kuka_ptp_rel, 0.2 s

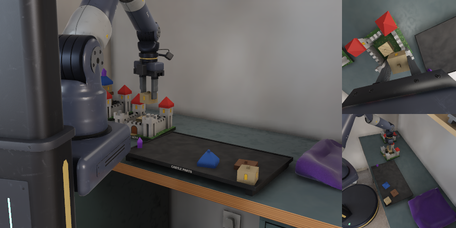R joints 3 52 72 0 56 27, 590 -24 893, 0 0 -100, -50 -87 0, 45. Torso joints 527. Base. Camera -829 -439 1202, 94 22 -25, 23 -97 1

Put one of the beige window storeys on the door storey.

PTP_REL {A1 -1.98, A2 3.20, A3 -4.99, A4 -0.53, A5 1.45, A6 -5.19}
GRIP(34.7)
